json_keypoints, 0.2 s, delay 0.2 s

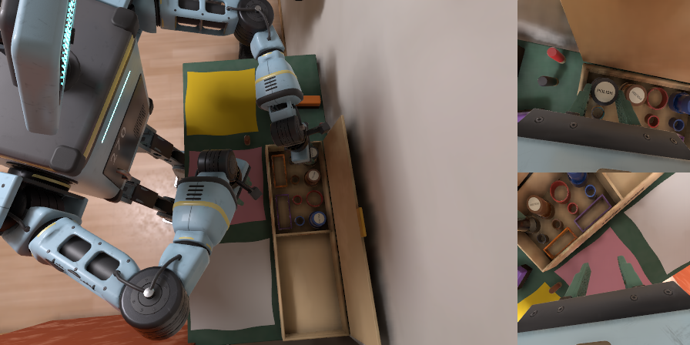R 406 -64 152, 25 -4 -97, -14 -99 0, 50. L 572 123 75, 41 12 -91, 28 -96 0, 43. Base. Camera 491 -236 1039, -6 26 -96, 97 23 0
{"right": {"points": [375.5, -59.1, 268.4, 410.8, -29.1, 152.3, 401.0, -98.3, 152.5]}, "left": {"points": [523.1, 108.8, 183.6, 580.7, 92.8, 74.9, 563.0, 153.4, 74.9]}, "base": [0.0, 0.0, 0.000]}

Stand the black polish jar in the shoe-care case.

{"right": {"points": [375.5, -59.2, 268.5, 410.8, -29.2, 152.4, 400.9, -98.4, 152.5]}, "left": {"points": [523.5, 108.7, 180.4, 579.3, 99.0, 71.7, 565.3, 146.9, 71.7]}, "base": [0.0, -0.1, 0.000]}
